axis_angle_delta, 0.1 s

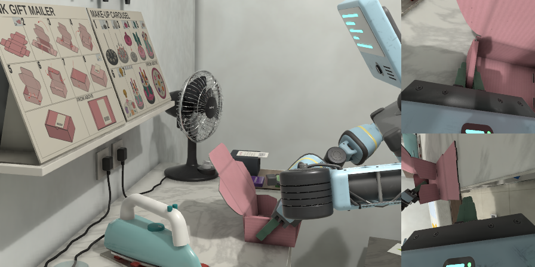R 391 -288 -9, 40 69 -60, 10 -68 -72, 0. L 499 61 27, 63 -6 -78, -8 -100 2, 11. Base. Camera 388 1389 558, 20 -96 -20, -98 -21 1

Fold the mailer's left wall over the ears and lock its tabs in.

right position: 0.9 1.8 0.4; rotation: -0.16 0.98 -0.11 0.5
left position: 0.0 0.0 -2.0; rotation: 0.39 -0.92 -0.01 0.7; gripper: 0.7
base: 0.0 0.0 0.0
